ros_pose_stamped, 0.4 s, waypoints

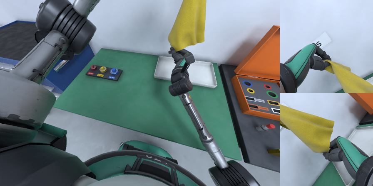R 585 -4 200, 75 66 -2, 66 -75 2, 0, tips 18 47 123, 29 52 126, 5 35 118, -10 43 56, -22 42 51. L 638 -14 466, 56 -8 -82, -82 8 -57, 0, tips 14 -37 125, 25 -47 125, 6 -48 126, -10 -43 56, -22 -42 51. Base. Head 16 49. Camera 134 21 467, 52 18 -83, 27 -96 -4
right_pose: {position: {x: 0.5847, y: -0.0045, z: 0.2005}, orientation: {x: -0.665, y: -0.255, z: -0.659, w: 0.241}}
right_gripper: {position: 0.0000}
right_thumb: {thumb_x: 0.0176, thumb_y: 0.0470, thumb_z: 0.1230}
right_index: {index_x: 0.0289, index_y: 0.0519, index_z: 0.1261}
right_middle: {middle_x: 0.0048, middle_y: 0.0353, middle_z: 0.1184}
right_ring: {ring_x: -0.0101, ring_y: 0.0433, ring_z: 0.0558}
right_little: {little_x: -0.0218, little_y: 0.0416, little_z: 0.0510}
left_pose: {position: {x: 0.6384, y: -0.0141, z: 0.4662}, orientation: {x: -0.641, y: 0.708, z: -0.227, w: 0.191}}
left_gripper: {position: 0.0000}
left_thumb: {thumb_x: 0.0137, thumb_y: -0.0368, thumb_z: 0.1249}
left_index: {index_x: 0.0245, index_y: -0.0468, index_z: 0.1245}
left_middle: {middle_x: 0.0062, middle_y: -0.0480, middle_z: 0.1256}
left_ring: {ring_x: -0.0100, ring_y: -0.0433, ring_z: 0.0556}
left_little: {little_x: -0.0217, little_y: -0.0417, little_z: 0.0506}
base: {forward: 0.0000, left: 0.0000, turn_left: 0.000}
head: {pan: 0.278, tilt: 0.848}

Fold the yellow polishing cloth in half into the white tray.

right_pose: {position: {x: 0.5904, y: -0.0440, z: 0.2183}, orientation: {x: -0.680, y: -0.318, z: -0.630, w: 0.198}}
right_gripper: {position: 0.0001}
right_thumb: {thumb_x: 0.0193, thumb_y: 0.0719, thumb_z: 0.1093}
right_index: {index_x: 0.0199, index_y: 0.0356, index_z: 0.1191}
right_middle: {middle_x: 0.0046, middle_y: 0.0338, middle_z: 0.1170}
right_ring: {ring_x: -0.0102, ring_y: 0.0436, ring_z: 0.0556}
right_little: {little_x: -0.0211, little_y: 0.0408, little_z: 0.0518}
left_pose: {position: {x: 0.6364, y: 0.0215, z: 0.4675}, orientation: {x: -0.660, y: 0.693, z: -0.252, w: 0.143}}
left_thumb: {thumb_x: 0.0190, thumb_y: -0.0690, thumb_z: 0.1103}
left_index: {index_x: 0.0184, index_y: -0.0333, index_z: 0.1181}
left_middle: {middle_x: 0.0043, middle_y: -0.0329, middle_z: 0.1162}
left_ring: {ring_x: -0.0102, ring_y: -0.0436, ring_z: 0.0554}
left_little: {little_x: -0.0213, little_y: -0.0417, little_z: 0.0507}
head: {pan: 0.276, tilt: 0.848}
